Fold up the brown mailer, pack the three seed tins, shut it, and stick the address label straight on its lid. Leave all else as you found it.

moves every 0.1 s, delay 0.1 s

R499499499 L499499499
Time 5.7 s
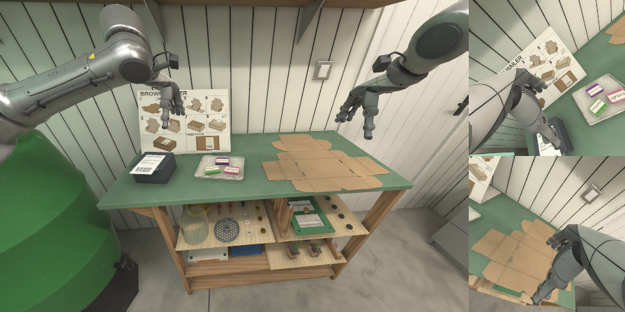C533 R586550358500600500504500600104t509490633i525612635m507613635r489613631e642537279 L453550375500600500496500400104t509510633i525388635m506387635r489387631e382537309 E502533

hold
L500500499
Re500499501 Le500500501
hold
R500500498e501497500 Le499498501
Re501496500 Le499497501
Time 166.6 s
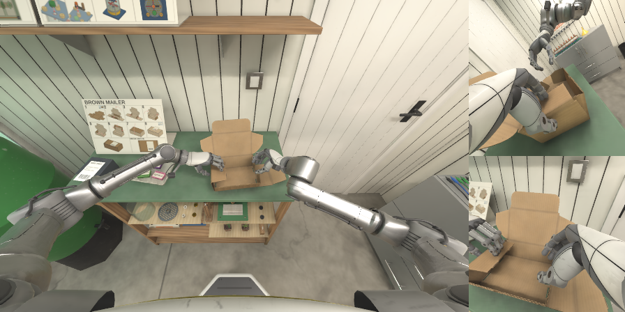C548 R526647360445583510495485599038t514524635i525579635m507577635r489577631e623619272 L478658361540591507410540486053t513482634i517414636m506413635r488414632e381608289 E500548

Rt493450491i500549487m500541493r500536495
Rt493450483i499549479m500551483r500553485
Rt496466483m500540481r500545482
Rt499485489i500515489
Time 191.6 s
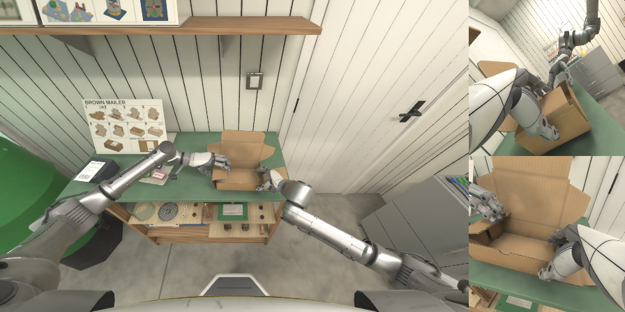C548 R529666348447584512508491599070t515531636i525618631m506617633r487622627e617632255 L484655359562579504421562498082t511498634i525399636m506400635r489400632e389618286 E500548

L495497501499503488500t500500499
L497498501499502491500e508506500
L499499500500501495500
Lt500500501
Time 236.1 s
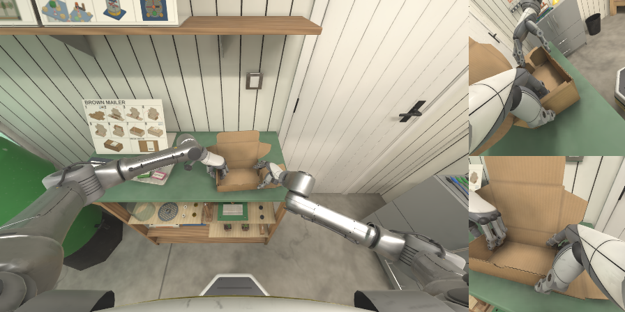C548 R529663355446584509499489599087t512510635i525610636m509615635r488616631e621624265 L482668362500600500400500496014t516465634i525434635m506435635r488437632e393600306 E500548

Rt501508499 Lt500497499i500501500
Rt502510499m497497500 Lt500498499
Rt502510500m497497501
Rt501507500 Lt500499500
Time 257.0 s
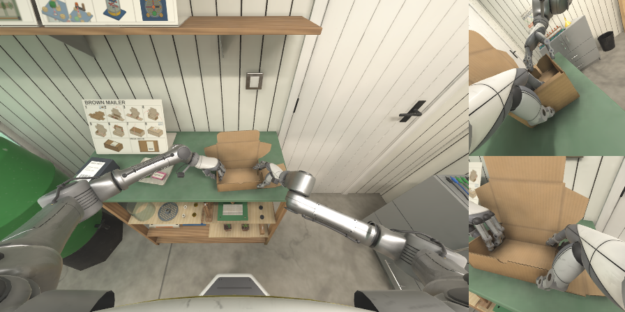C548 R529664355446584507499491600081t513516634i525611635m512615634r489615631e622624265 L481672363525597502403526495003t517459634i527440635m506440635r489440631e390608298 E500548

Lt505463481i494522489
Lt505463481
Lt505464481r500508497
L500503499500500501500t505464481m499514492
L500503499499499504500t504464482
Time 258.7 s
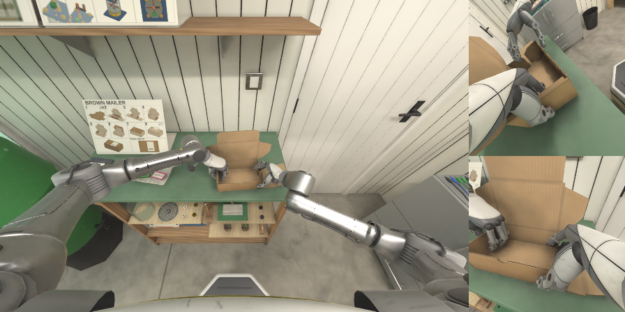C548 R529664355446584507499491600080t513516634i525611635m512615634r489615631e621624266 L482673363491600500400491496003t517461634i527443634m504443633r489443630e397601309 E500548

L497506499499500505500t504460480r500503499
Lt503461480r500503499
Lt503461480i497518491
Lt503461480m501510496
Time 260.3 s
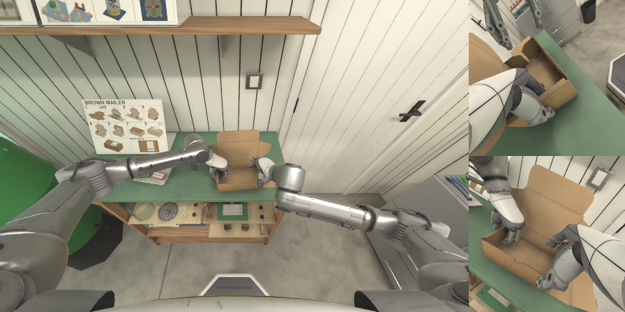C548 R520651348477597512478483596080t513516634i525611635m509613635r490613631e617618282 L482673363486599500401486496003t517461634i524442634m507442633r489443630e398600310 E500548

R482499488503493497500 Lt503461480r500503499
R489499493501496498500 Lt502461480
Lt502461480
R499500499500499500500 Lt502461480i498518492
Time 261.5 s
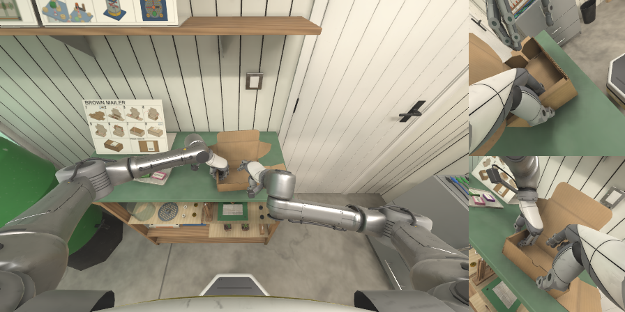C548 R513651344480597514468480593080t513516634i525611635m509613635r490613631e614619283 L482673363486599500401486496003t517461634i519442633m506442633r489443630e398600310 E500548

Lt501460480i502522489
Lt501460480i501521489
Rt500497500i499502499m499493500r500498501 Lt501461480i499519491
Rt498490501i496502499m497465494r499477501 Lt501460480i498517492
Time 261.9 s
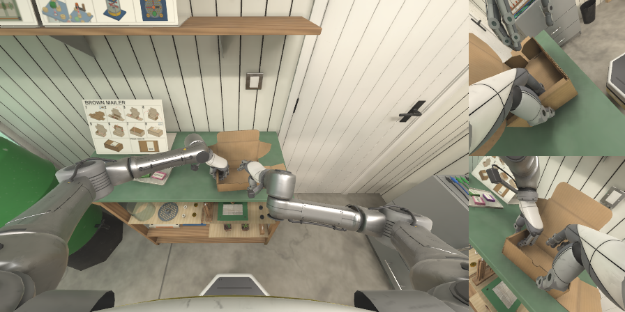C548 R513651344480597514468480593080t513516634i525611635m509613635r490613631e614619283 L482673363486599500401486496003t517461634i524442634m506442633r489443630e398600310 E500548

Rt497483501i493502499m496442471r498444483 Lt501460479i496514493
Rt497481500i493503499m498449454r499438456 Lt501460479i496513494
Rt499490499i496502499m498474457r500462443 Lt501460480i497516493
Rt499491498r501489462 Lt501461480i497517492
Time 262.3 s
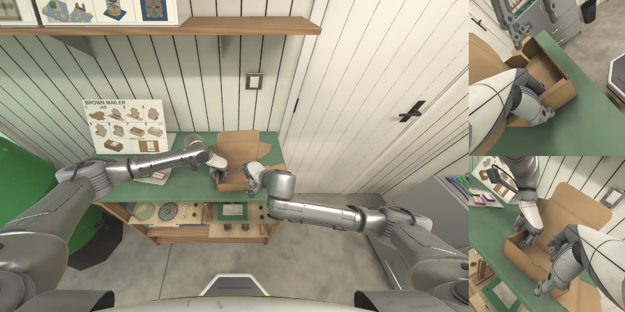C548 R513651344480597514468480593068t510496634i519609636m505551597r488547599e614619283 L482673363486599500401486496003t517461634i525442634m506442633r489443631e398600310 E500548

Ri498502499 Lt501461480i496515493
Rm501500497r501500496 Lt501461480i497516493
R498500500t500504501i499498501 Lt501461480i497518492
R495500499t501508501i500496501m500500499 Lt501461480i497516493
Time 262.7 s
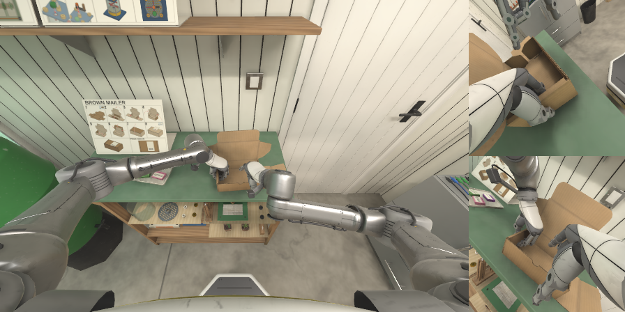C548 R513651344480597514468480593072t509490633i516610635m507547581r489543572e614619283 L482673363486599500401486496003t517461634i525442634m506442633r489443631e398600310 E500548

R492501497500499500500t502511500i500492500 Lt501461480i498519491
R489501496t502510500i500491500 Lt501461480i500520490r500502499
R486502495500499499500t502510500i500491500 Lt501461480i496516493
R481502494501498499500t501505500i500491500 Lt501461479i497516492m500509496
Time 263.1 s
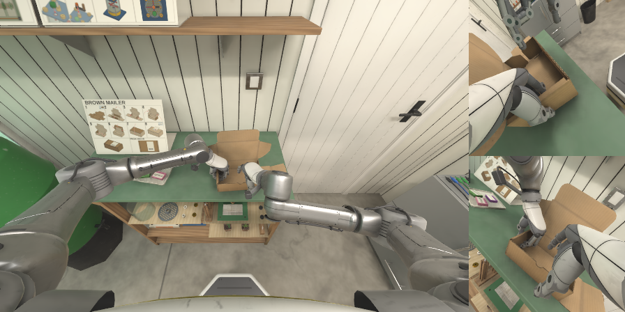C548 R510651342480597514467480592054t511503634i516600636m507547581r490543572e610622285 L482673363486599500401486496003t517461634i524442634m506442633r489443630e398600310 E500548

R479503493501498499500t501504500i500496500 Lt500461480i498519491
R478503492500498499500t501504500i500497500e482506509 Lt500461480i497518491
R478502493500498499500t500504500i500497500m500500499e482505510 Lt500461480i496515493m499510496
R480503494t501517499i501483499m500500497r500501498e483505507 Lt500460479i495513494
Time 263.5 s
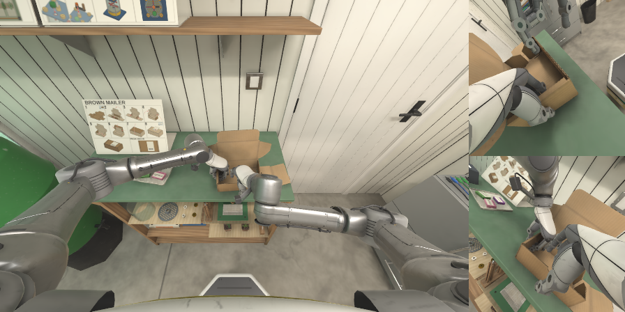C548 R501652339481597514464480591044t512509634i516593636m507547581r490543572e602625288 L482673363486599500401486496003t517461634i528443634m507442633r489442630e398600310 E500548

R482503496500499499500t500501500i500499500m500499500r500501500 Lt501460479i495512494
R486503498m500500501 Lt501461480i496514493
R489503501500499500500r500500501 Lt501461480
R490503503 Lt501461480
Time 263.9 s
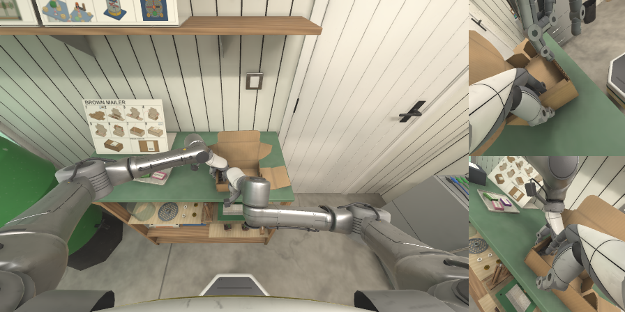C548 R494654338482597514463480591040t512512634i516590636m507547580r490544571e597627289 L482673363486599500401486496003t517461634i526442634m507442633r489442631e398600310 E500548

R491503503t500499500 Lt501461480
R492503504 Lt501461480i496515493
R492502504 Lt501461480
R493502504 Lt501461479
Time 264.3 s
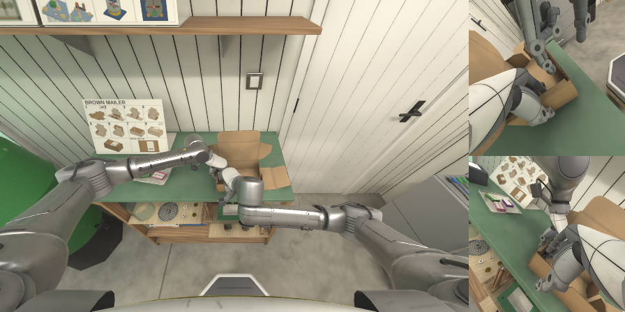C548 R489656340482597514462480590042t512511634i516591636m507547580r490544572e593627291 L482673363486599500401486496003t517461634i526442634m507442633r489442631e398600310 E500548

R494502503 Lt501460479
R496501501 Lt501460479
Lt501461479
Lt501461479
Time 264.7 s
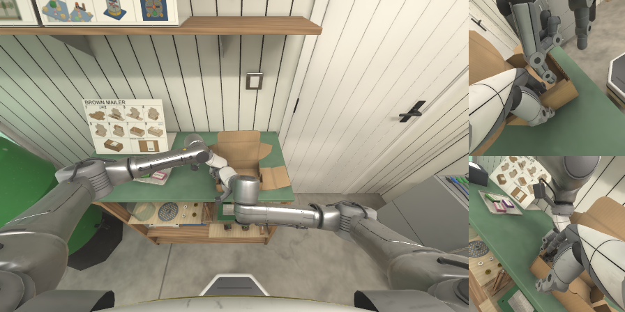C548 R487656341482597514462480590042t512511634i516591636m507547580r490544572e591628291 L482673363486599500401486496003t517461634i527442634m507442633r489442631e398600310 E500548

Lt501461479
Lt501460480
Lt501460480
R501500499 Lt501460480m499509496
Lt501460479
Lt501460479
Lt501460480
Lt501460480r500502500
Lt501460480
R499501500 Lt501460480r500503499
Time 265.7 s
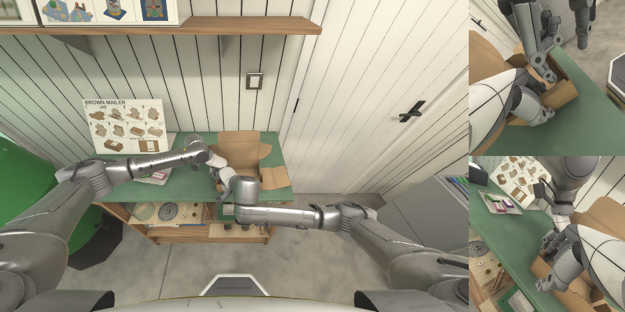C548 R487657341482597514462480591042t512511634i516591636m507547580r490544572e591628291 L482673363486599500401486496003t517461634i527442634m506442633r489441631e398600310 E500548

R497504500 Lt501460480
R497505499 Lt501460480m499509497
R499505499 Lt501460480
R500505499 Lt501460480
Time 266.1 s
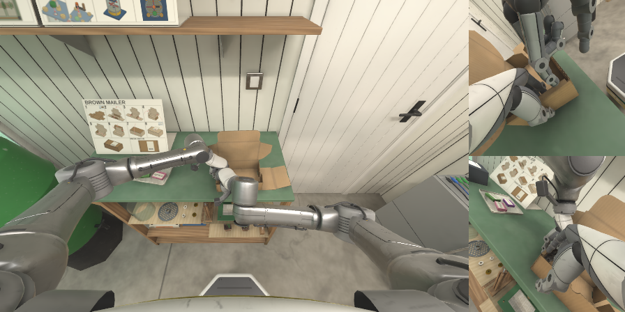C548 R487658341482597514462480590042t512511634i516591636m507547580r490544572e590629290 L482673363486599500401486496003t517461634i527442634m506442633r489442631e398600310 E500548

R500507500 Lt501460480
R500508500 Lt501460480
R500510500 Lt501460480
R500511500 Lt501460480
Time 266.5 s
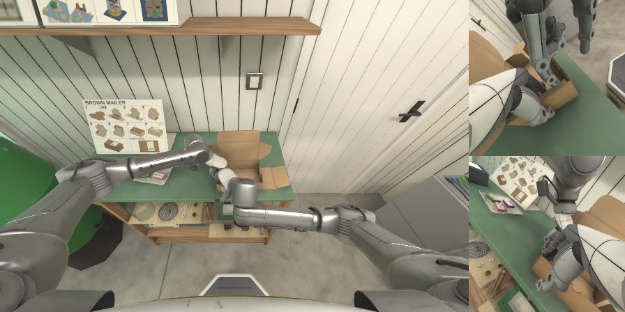C548 R486659341481597516463478590042t512511634i516592635m507547580r490544572e590630290 L482673363486599500401486496003t517461634i527442634m505442633r489442631e398600310 E500548

Lt501460480
Ri501498500 Lt501460480
R500510501 Lt501460480
R500510501497500498500 Lt501460480i495516493
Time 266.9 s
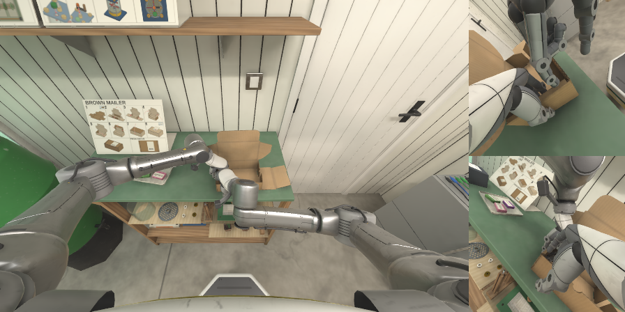C548 R486659341480597517463477590043t512511634i516592635m507547580r490544572e590630289 L482673364486599500401486496003t517461634i527442634m505442633r489442631e398600311 E500548

Lt501460480
Lt501460480i496517492
Ri501498501 Lt501461480i497518491
Lt501461480i496517492
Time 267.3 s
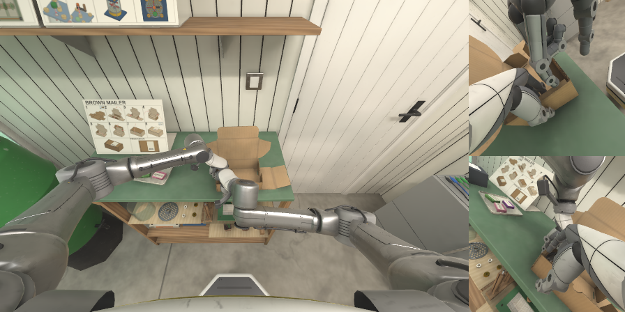C548 R486659342480597517463476590042t512511634i516592635m507547580r490544572e590630289 L482673364486599500401486496003t517461634i529443634m505442633r489442631e399600311 E500548

Lt500467485i494509496m500506498r500502500
Ri500498501 Lt498474490i494503498m501503499r500501500
Lt497480493i495503498m501502500
Ri500497501 Lt497485495m500502500r500501500
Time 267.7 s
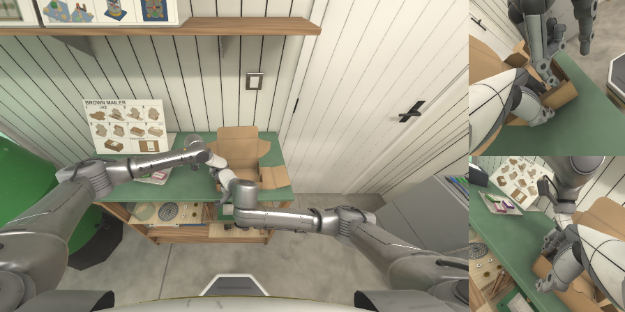C548 R486659342480597517463477590042t512511634i516592635m507547580r490544572e591630289 L482673363486599500401486496005t517461634i526440634m506441634r489441632e399600311 E500548

L499504499t497488496i498505499m500502500
Lt497489497i499504499m500502500
Lt497491497i499503499m500501500r500502499
L499503499t497491498i500502499
Lt498492498
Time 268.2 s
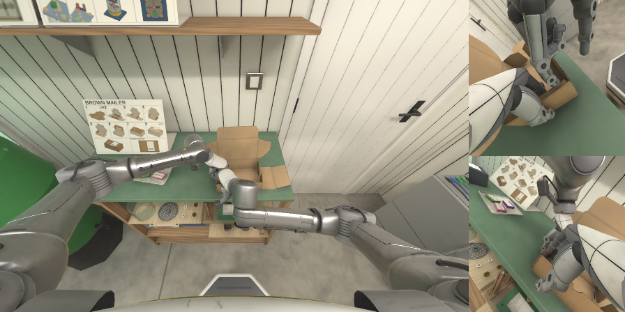C548 R486659341480597517463477590042t512511634i516591635m507547580r490544572e590630289 L481673363486599500401486496006t516462634i525440634m506440635r489441632e398600310 E500548

Lt498492498r500501500
Lt498493498i499501500
Lt498493498
Ri501498501 Lt498493498
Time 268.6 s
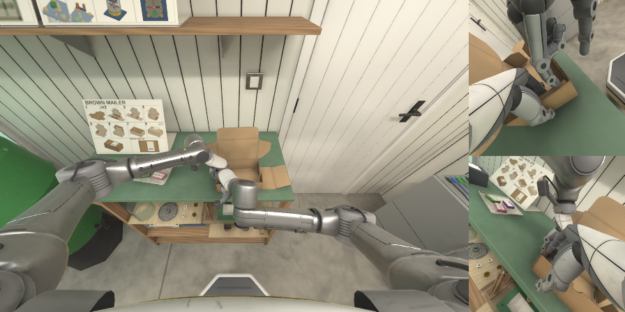C548 R486659341480597517463477590042t512511634i516591635m507547580r490544572e590630289 L482673363486599500401486496006t516462634i524440635m506440635r488440632e398600310 E500548

Lt498493498
Lt498493498
L499501499t498493498
L499498499500500498500t498494499
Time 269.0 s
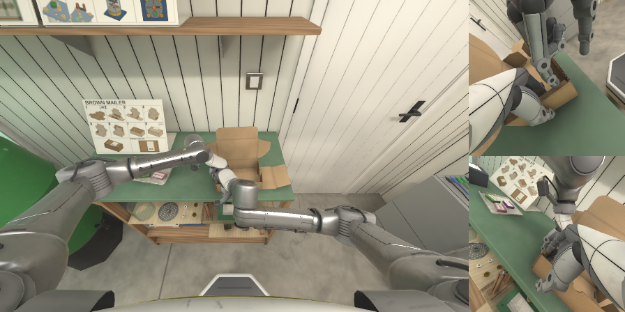C548 R486659341480597517463477590042t512511634i517591636m507547580r490544572e590630289 L481673363486599500401486496006t516462634i524440635m506440635r488440632e398600310 E500548

L499496500500500497500t498494498r500502499
Ri500498500 L499495500500500497500t499493498
L499493499500499497500t499494498
Ri499498500 L500492499500499497500t499494498i500502499
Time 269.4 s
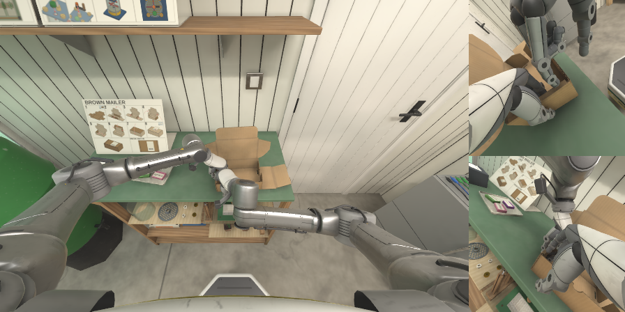C548 R486659341480597517463477590042t512511634i517591636m507547580r490544572e591630289 L481671362491600500401491496007t516462635i524439635m506439635r488440632e396600309 E500548

L500493500500500497500t499494498
L500493500500500497500t499494498
L500494500t499494499
Lt499494498
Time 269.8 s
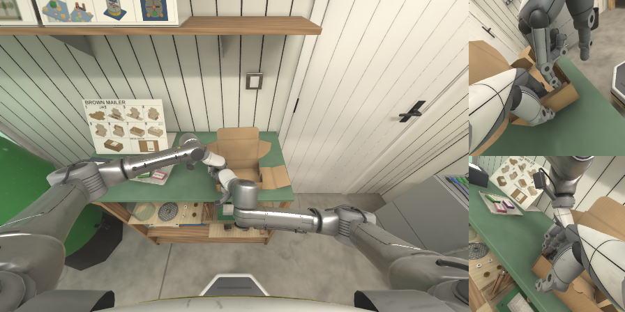C548 R486659341480597517463477590042t512511634i516591635m507547580r490544572e591630289 L481669363494600500400494496007t516462635i525440635m506439635r488440632e395600308 E500548

Lt499493498m500503499
Lt499493498i500501500
Lt499494498
Ri501498500 Lt499494499
Lt499494498
L500498501t499493498
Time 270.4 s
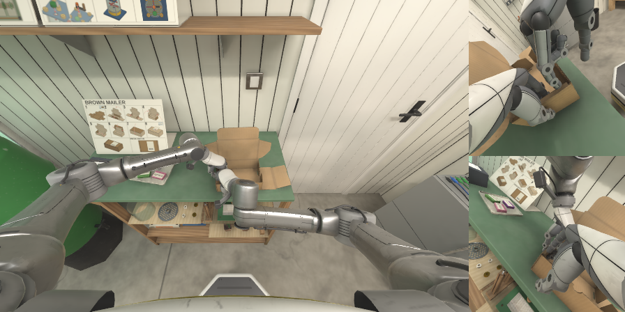C548 R486659341480597517463477590042t512511634i516591635m507547580r490544572e591630289 L481669363494600500400494496007t516463635i525439635m506440635r488440632e395600308 E500548

Lt499493498
Lt499494498r500502499
Lt499494498
Lt499494498
Lt499493498r500501500
Ri501498501e490514484 Lt499493498
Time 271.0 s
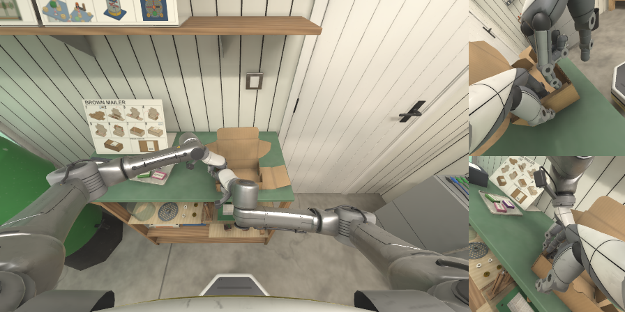C548 R486659341481597517463477590042t512511634i516591635m507547580r490544572e591630289 L481669363494600500400494496007t516463635i525439635m507440635r488440632e395600308 E500548

Re480529466 Lt499494498
Re472532458 Lt499494498r500502499
Re467530457 Lt499493498
Ri500497501e463526457 Lt499493498
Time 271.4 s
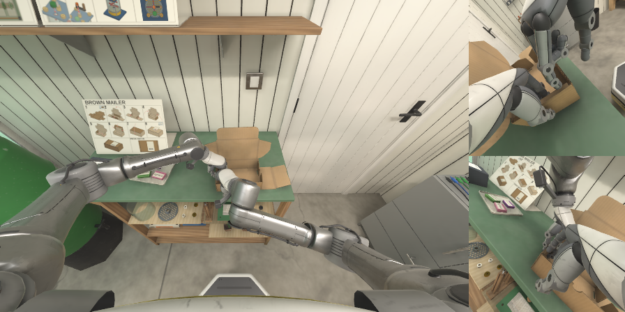C548 R486659341480597516462477590043t512511634i517592635m507547580r490544572e580643271 L481669363494600500400494496007t516463634i525440635m506440635r488440632e395600308 E500548

Ri500496501e458522458 Lt499493498
Re454517459 Lt499493498
Re453512463 Lt499493498
Re468506477 Lt499493498
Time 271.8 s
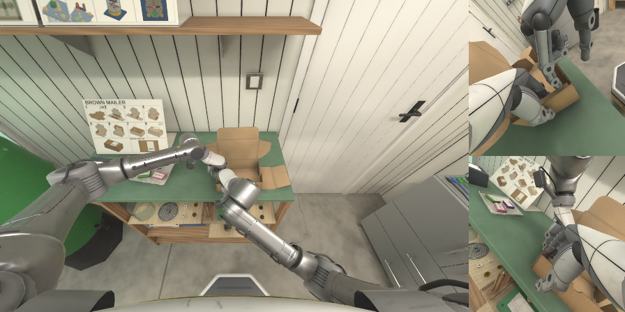C548 R486659341480597517462477590042t512511634i516592636m507547580r490544572e562651253 L481669363494600500400494496007t516463634i525440635m506440635r488440632e395600308 E500548

Lt499493498
Lt499494498
Ri501496500 Lt499494498
Lt499494498
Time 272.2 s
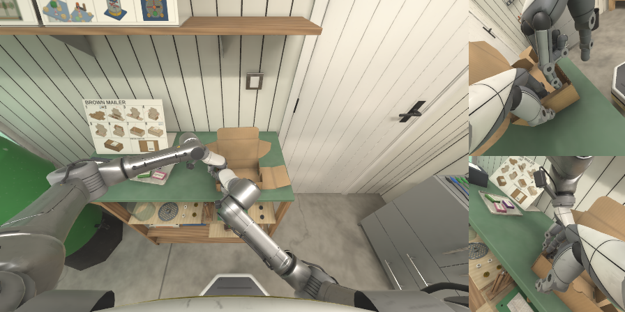C548 R486659341480597517463476590042t512511634i516592636m507547580r490544572e559651251 L481669363494600500400494496007t516463634i525440635m506440635r488440632e395600308 E500548

Ri500498500 Lt500489497i499504499m500504498
Rt501504500i500496500e502499506 Lt501477492i498510496m499508496r500504499
R501509499t501507500i500492500e505498508 Lt503466485i497516493m499511494r500505498
Rt501509500i500489500e504498507 Lt503465484i498517492m499512494r501506498
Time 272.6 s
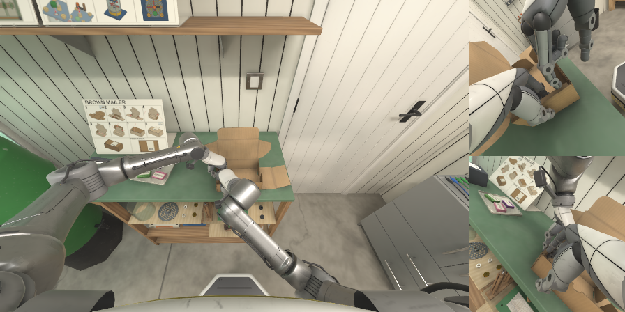C548 R487659341481597517463476590039t513514634i516592635m507547580r490544572e561651252 L482669363494600500400494496004t517461634i523441635m506440635r488440632e395600308 E500548

Rt500498500i501498500 Lt503466484i498517492r501507497
Rt500507499i502487499m500500498r500500498 Lt503466484m500512494
Rt501520496i503473497m500500496r500500497 Lt503466484
Rt503533491i504460492r500500497 Lt503466483
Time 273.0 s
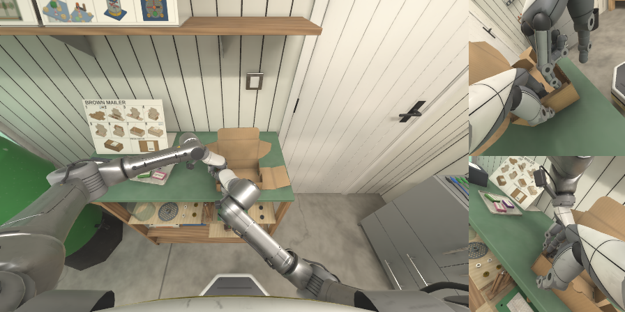C548 R487659342481597517463476590028t514525633i516591635m507547578r490544570e561651252 L482669363494600500400494496004t517461634i523441634m506441635r489441632e395600308 E500548

Rt502528491i505458490m500500497r500500497 Lt502466484m499512493r500506498
Rt500518494i505459489m500500497r500500497 Lt502466484
Rt495476507i499502501m500499500r499500500 Lt502466484
Ri497519506m500500502r500499505 Lt502466484
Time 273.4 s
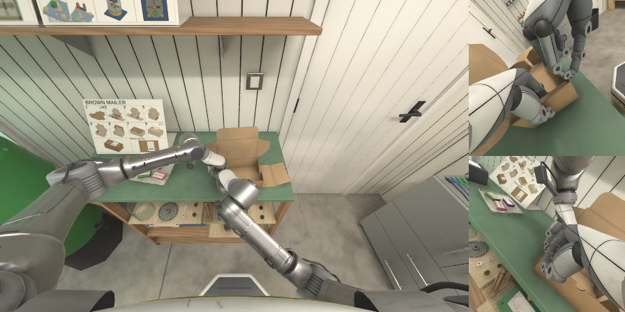C548 R487662341482597515462479590000t518544629i519561631m507547575r489544567e561651251 L482669363494600500400494496003t517460634i523440635m505441634r489442631e395599308 E500548

Ri497519505m500501504 Lt502466484i499518492
Ri497515503m500500502r500500503 Lt502466484
Rt500498500i497516502m500500502 Lt502466484i497517492
Rt500499499i497517501m500500502 Lt502466484i495515493
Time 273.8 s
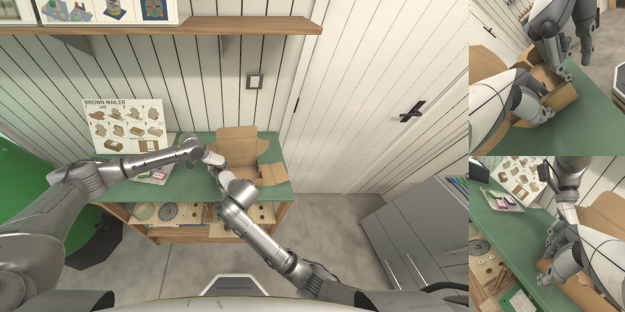C548 R487661340482597514462480590020t514523634i517571635m507547578r489543572e561651251 L481669363494600500400494495004t517461634i526441635m505441634r489442632e395599308 E500548

Rt500499500i497518501m500500502 Lt502466484
Ri497519501 Lt502466484i497517492r500505498
Ri497520501 Lt502466484
Ri497520501e504499508 Lt502466484
R501497501i497521501e509498513 Lt502466484i496516493
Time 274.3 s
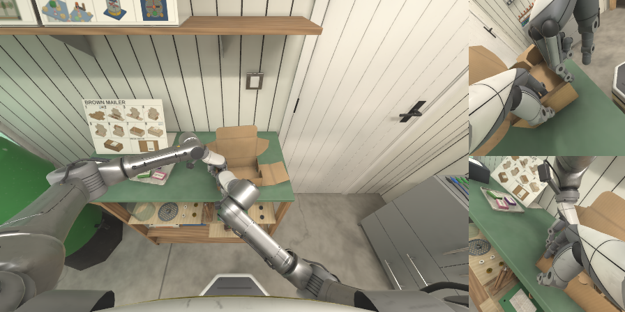C548 R487661340482597514462480590022t514522634i517573635m507547580r489543572e562651252 L481669364494600500400494495004t517461634i526441635m505441634r488442632e395599308 E500548

R502487500i497522501e510496517 L502500495t502466484
R505478499500499500500i497521500e508495517 Lt502466484
R512474500501497500500i497519500 L501503495t501466484
R522478502502495499500i499508500 Lt501466484i496517492
